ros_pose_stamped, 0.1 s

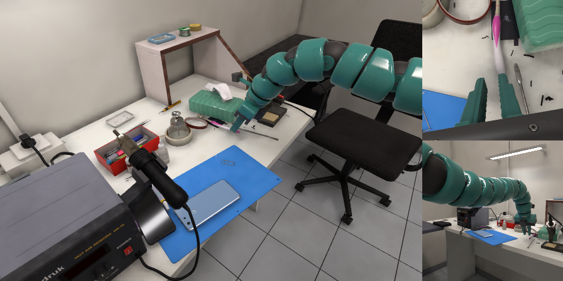R 661 331 40, 25 37 -89, 83 -56 0, 17. Camera 75 454 472, 77 -6 -64, -9 -100 -2
pose: {position: {x: 0.6606, y: 0.3307, z: 0.0398}, orientation: {x: -0.858, y: -0.458, z: -0.204, w: 0.108}}
gripper: {position: 0.0170}

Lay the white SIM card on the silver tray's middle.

pose: {position: {x: 0.6285, y: 0.3334, z: 0.0463}, orientation: {x: -0.867, y: -0.448, z: -0.191, w: 0.102}}
gripper: {position: 0.0570}
